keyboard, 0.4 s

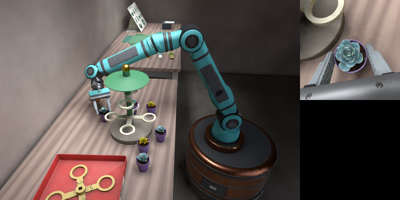R -263 684 912, 24 74 -62, -93 0 -36, 58. Base. Camera 747, -1 56 83, 100 1 0

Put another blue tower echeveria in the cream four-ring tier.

> d1 r42 s1 x1
